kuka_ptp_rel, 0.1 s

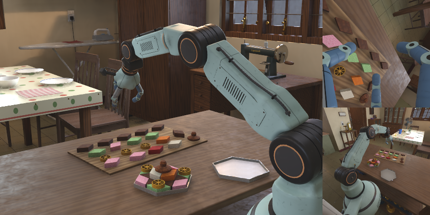R joints 108 52 54 2 40 66, -284 -765 200, -31 -54 -78, -92 -4 39, 80, tips 0 -48 147, 42 24 146, -42 24 147. Torso joints 154. Base. Camera 846 243 551, -78 -57 -25, -59 81 -1

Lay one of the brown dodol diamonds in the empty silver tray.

PTP_REL {A1 0.30, A2 3.89, A3 -3.58, A4 0.07, A5 -0.94, A6 1.82}
GRIP(80.6)
